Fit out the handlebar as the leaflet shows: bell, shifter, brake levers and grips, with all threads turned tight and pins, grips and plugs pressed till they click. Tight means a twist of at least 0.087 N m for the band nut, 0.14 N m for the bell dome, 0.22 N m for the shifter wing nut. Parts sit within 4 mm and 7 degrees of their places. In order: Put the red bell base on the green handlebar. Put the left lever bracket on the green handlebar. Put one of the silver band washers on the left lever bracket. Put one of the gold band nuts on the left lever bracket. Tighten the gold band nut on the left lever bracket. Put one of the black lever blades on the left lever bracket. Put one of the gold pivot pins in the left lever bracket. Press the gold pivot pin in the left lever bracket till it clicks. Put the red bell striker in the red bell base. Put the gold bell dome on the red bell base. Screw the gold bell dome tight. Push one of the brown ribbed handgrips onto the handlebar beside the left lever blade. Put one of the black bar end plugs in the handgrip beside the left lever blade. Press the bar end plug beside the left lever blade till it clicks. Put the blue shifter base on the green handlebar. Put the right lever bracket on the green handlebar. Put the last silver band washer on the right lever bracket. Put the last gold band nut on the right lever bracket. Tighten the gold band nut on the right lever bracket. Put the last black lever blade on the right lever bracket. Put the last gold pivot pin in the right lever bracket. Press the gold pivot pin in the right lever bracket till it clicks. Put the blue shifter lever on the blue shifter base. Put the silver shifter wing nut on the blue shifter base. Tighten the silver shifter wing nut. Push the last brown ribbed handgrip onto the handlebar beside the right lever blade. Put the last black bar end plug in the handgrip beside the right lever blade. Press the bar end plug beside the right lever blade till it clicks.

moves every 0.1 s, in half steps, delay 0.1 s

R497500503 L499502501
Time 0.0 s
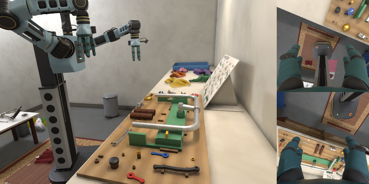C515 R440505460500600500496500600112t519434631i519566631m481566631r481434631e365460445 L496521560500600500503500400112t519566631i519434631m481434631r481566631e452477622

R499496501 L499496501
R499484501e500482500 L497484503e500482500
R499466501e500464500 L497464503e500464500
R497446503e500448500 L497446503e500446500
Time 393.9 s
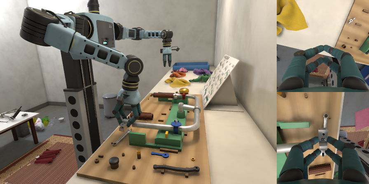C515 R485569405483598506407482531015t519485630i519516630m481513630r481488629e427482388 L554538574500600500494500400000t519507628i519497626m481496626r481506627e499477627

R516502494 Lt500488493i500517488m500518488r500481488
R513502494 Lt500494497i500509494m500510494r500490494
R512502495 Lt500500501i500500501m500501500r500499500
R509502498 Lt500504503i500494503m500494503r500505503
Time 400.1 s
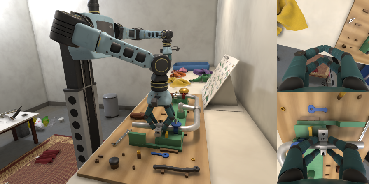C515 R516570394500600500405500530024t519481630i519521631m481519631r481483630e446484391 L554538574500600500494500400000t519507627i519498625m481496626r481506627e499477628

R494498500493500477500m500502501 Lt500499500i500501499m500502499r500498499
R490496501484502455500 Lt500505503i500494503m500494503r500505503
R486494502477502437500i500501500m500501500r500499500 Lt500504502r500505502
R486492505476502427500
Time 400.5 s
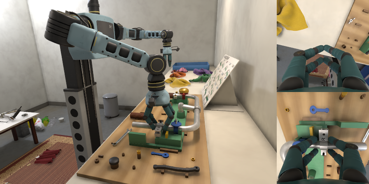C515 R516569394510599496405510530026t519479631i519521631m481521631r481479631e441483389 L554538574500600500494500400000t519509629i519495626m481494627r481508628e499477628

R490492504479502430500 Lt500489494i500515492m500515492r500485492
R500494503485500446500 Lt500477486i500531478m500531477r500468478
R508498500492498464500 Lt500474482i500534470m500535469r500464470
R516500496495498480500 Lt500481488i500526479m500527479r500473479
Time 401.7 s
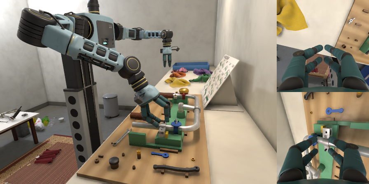C515 R518563393547586483418550528027t519479631i519522631m481522632r481479631e425482388 L553538574500600500494500400003t519512630i519492628m481491629r481510629e499477627

R507462502528498575500e603482506 Lt500474482i500534470m500535470r500465470
R507468505527498568500 Lt500481488i500526479m500527479r500473479
R504474507522498553500 Lt500487493i500518487m500519487r500481487
R501482507514498533500 Lt500493496i500510494m500511493r500489493
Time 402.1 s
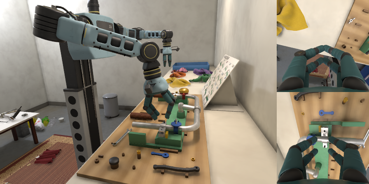C515 R518558393515599494407516532027t519479631i519522631m481522631r481478631e437480388 L554538574500600500494500400000t519507628i519498625m481496626r481505627e499478627

Lt500499500i500501500m500502499r500498499
Lt500504502i500494503m500495502r500506502
R499500501500500503500 Lt500504502
Lm500496502r500504502
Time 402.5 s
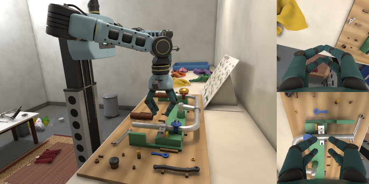C515 R518556394500600500405500532027t519479631i519522631m481522631r481478631e444479390 L554538574500600500494500400000t519509629i519495627m481494627r481508627e499478628

Lt500489495i500514492m500515492r500485492
Lt500477486i500531478m500531478r500468478
Lt500474482i500534470m500535470r500464470
Lt500481488i500527479m500527479r500472479
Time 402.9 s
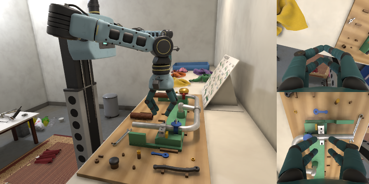C515 R518556394500600500405500532027t519479631i519522631m481522631r481478631e444479390 L554538574500600500494500400000t519507628i519497626m481496626r481506627e499478628

Lt500487493i500519487m500520487r500480487
Lt500493496i500511493m500511493r500488493
Lt500499500i500502499m500502499r500497499
Lt500504503i500494503m500494503r500505503
Lt500504502i500494503
hold
Lt500490495i500513493m500514493r500487493
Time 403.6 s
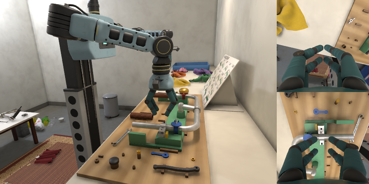C515 R518556394500600500405500532027t519479631i519522631m481522631r481478631e444479390 L554538574500600500494500400003t519511630i519493628m481491629r481510629e499478628

Lt500478487i500530479m500530479r500470479
Lt500473482i500536470m500535469r500465470
Lt500480488i500528479m500528478r500472479
R499502501500500497500 Lt500486492i500520486m500520486r500480486
R497504500496500490500 Lt500492496i500511493m500511493r500488493
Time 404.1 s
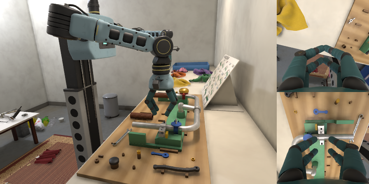C515 R518556394500600500405500532027t519479631i519522631m481522631r481478631e444479390 L554538574500600500494500400000t519507628i519498626m481496626r481506627e499478628

R494510500493500477500 Lt500498500i500503499m500503499r500497499
R489518499484502455500 Lt500504503i500494503m500494503r500505503
R484528501477502437500 Lt500503502
R484532504475500428500 Lt500502501
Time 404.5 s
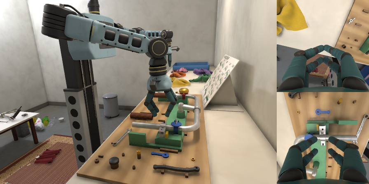C515 R518557393510599496406511532027t519479631i519522631m481522631r481478631e439479389 L554538574500600500494500400000t519509629i519496627m481494628r481508628e499478628

R484536509479498430500 Lt500489494i500515491m500515491r500485491
R490540512485498446500 Lt500477486i500531477m500532477r500469477
R495540510492498464500 Lt500474482i500534470m500535470r500465470
R501538504 Lt500481487i500526479m500527479r500473479
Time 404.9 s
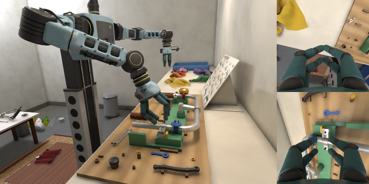C515 R517562393544588484417547529027t519479631i519522631m481522631r481478631e425481388 L553538574500600500494500400000t519507628i519497626m481495627r481506627e499478628

R506530500 Lt500487493i500518488m500519487r500481488
R510520496 Lt500493497i500510494m500511494r500489494
R513512496 Lt500499500i500501499m500502499r500498499
R512506495 Lt500504502i500494503m500495502r500506502
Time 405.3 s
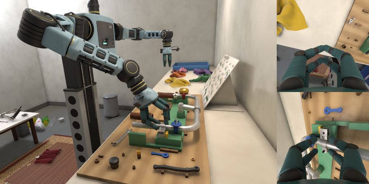C515 R518567394551584483420554527027t519479631i519522631m481522631r481478631e425483388 L554538574500600500494500400000t519507628i519497626m481495627r481506627e499478627

R510502496 Lt500504502m500495502r500505502
R504498499m500499501
R497492500 Lt500489495i500515492m500515492r500485492
R493480501500500503500 Lt500477486i500531478m500531478r500469479
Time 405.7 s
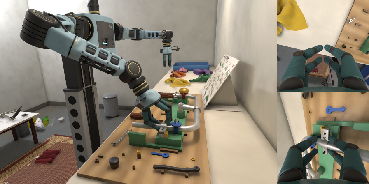C515 R519567393551584483420554527028t519479631i519522631m481522631r481478631e426483388 L554538574500600500494500400003t519511630i519492628m481491628r481511628e499478627

R491468502502500509500 Lt500474482i500534470m500535470r500465471
R493460501509500524500 Lt500481488i500526480m500527480r500473480
R497456500515500543500 Lt500487492i500518487m500519487r500481487
R500458500523500563500e574478500 Lt500493497i500510494m500511494r500489494
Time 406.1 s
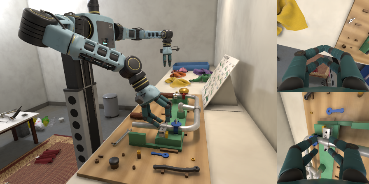C515 R518563393547587484418550528027t519479631i519522631m481521632r481478631e425482388 L554538574500600500494500400000t519507628i519498625m481496626r481506626e499478627

R503462503526498573500e602484507 Lt500499500i500501499m500502499r500498499
R504468507527498568500e603486512 Lt500505502i500494503m500494503r500505503
R504474507522498553500 Lt500504502
R501484507514498533500
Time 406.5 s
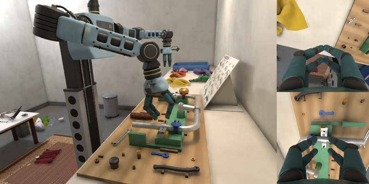C515 R518558392515599494407516532027t519479631i519522631m481521632r481478631e437479388 L554538574500600500494500400000t519509629i519495626m481494627r481508627e499477627

Lt500489495i500515492m500515492r500485492
Lt500477486i500531478m500531478r500469478
R499500501500500503500 Lt500474482i500534470m500535470r500465470
Lt500481488i500526480m500527479r500473479
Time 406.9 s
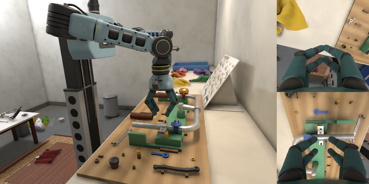C515 R518556393501600500405500532027t519479631i519522631m481521632r481478631e444479390 L554538574500600500494500400000t519507628i519497626m481496627r481506627e499477628

Lt500487493i500518488m500519487r500481487
Lt500493496i500510494m500511493r500489493
Lt500499500i500501500m500502499r500498499
Lt500504502i500493503m500494502r500505502
hold
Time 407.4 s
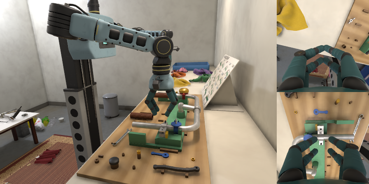C515 R518556393500600500405500532027t519479631i519522631m481521632r481478631e445479390 L554538574500600500494500400000t519508628i519497626m481495627r481507627e499477628

Li500496502m500496502
Lt500489495i500515492m500515492r500485492
Lt500477486i500531478m500531478r500469479
Lt500474482i500534470m500535470r500465471
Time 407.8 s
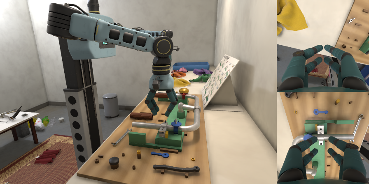C515 R518556393500600500405500532027t519479631i519522631m481521632r481478631e445479390 L554538574500600500494500400000t519509629i519495627m481493627r481508627e499477628

Lt500481488i500526479m500527479r500473480
Lt500487493i500518487m500519487r500481488
Lt500493497i500510494m500511494r500489494
Lt500499500i500501499m500502499r500499499
Lt500505503i500494503m500495503r500506503
Lt500504502 B500497500
B501489500
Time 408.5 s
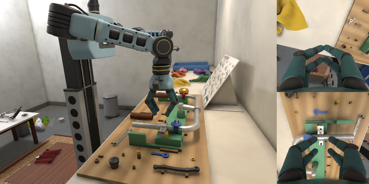C515 R518556393500600500405500532027t519479631i519522631m481521632r481478631e445479390 L554538574500600500494500400000t519510630i519494627m481493628r481509628e499477628

Lt500489494i500515492m500515491r500485492 B503477500
Lt500477486i500531478m500531477r500468478 B505466500
Lt500474482i500535470m500535470r500465470 B506456500
Lt500481488i500526479m500527479r500473479 B506448500
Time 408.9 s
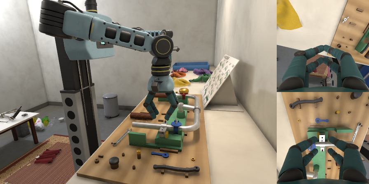C515 R516556383500600500405500532027t519479631i519522631m481521632r481478631e443479381 L552538563500600500494500400000t519507628i519497626m481496626r481506627e498477619

Lt500487493i500518487m500519487r500481487 B507442501
Lt500493497i500510494m500511494r500489494 B507439501
Lt500499500i500501499m500502499r500498499 B507439500
Lt500505503i500494503m500494503r500505503 B507441500
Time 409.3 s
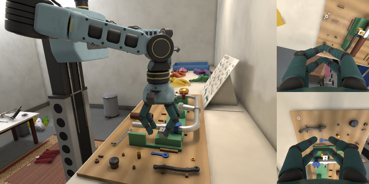C515 R511556357500600500405500532027t519479631i519522631m481521632r481478631e439479357 L546538537500600501494501400000t519507628i519497626m481496626r481507627e493477595

Lt500504502r500505502 B507446500
B506453500
Lt500489494i500515492m500515492r500485492 B505462500
Lt500477486i500531478m500531478r500468478 B503472501
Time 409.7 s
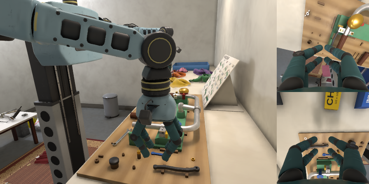C515 R507556335500600500405500532027t519479631i519522631m481521632r481478631e434479334 L542538515500600500494500400003t519511630i519492628m481491629r481511629e487477572

Lt500474482i500535470m500535470r500465471 B501483501
Lt500481488i500526479m500527479r500473479
Lt500487493i500518487m500519487r500481487
Lt500493497i500510494m500511494r500489494
